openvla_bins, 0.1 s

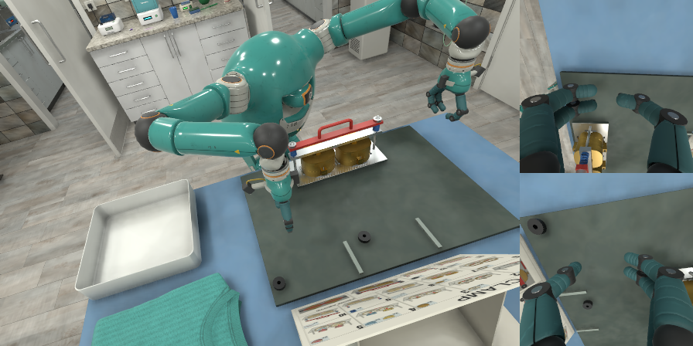R 64 100 715, 19 70 69, -15 -68 72, 61, tips 0 -45 146, 12 33 147, -12 33 147. L 545 -173 838, 17 70 69, 22 66 -72, 24, tips 0 22 130, 12 -20 131, -12 -20 131. Base. Camera 686, -18 -70 -70

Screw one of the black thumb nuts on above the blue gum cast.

127 135 124 129 130 130 99 128 131 128 128 128 128 128 128 128 128 128 128 128 128 128 49 128 128 128 128 128 128 128 128 128 128 128 128
